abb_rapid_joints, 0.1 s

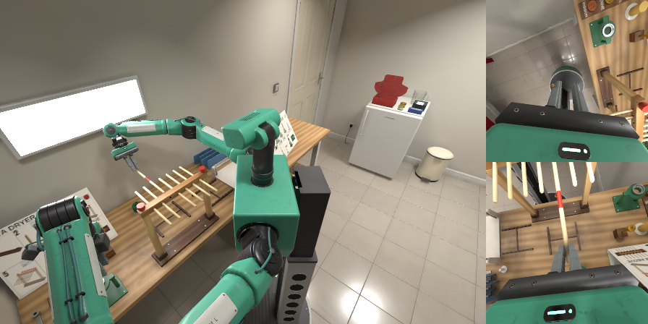R joints 103 34 -97 53 130 -111 -113, 675 -275 1191, -43 36 -83, 64 77 1, 9. L joints 121 55 -91 107 115 -108 -105, 500 289 1287, 0 0 -100, 34 -94 0, 22. Torso joints 690. Base. Camera 100 600 1865, 3 -81 -59, -100 -2 -2
T_ROB_R: MoveAbsJ [102.8,33.7,-97.3,53.5,130.2,-111.5,-112.8], vmax, fine, tool0;
T_ROB_R: g_MoveTo 8.9;
T_ROB_L: MoveAbsJ [121.2,55.0,-91.2,106.7,114.8,-107.6,-104.7], vmax, fine, tool0;
T_ROB_L: g_MoveTo 22.4;
Set_torso [690.5];
Set_base [0.0,0.0,0.0];

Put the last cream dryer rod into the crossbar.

T_ROB_R: MoveAbsJ [102.8,34.5,-97.0,56.1,130.5,-110.6,-111.1], vmax, fine, tool0;
T_ROB_R: g_MoveTo 6.9;
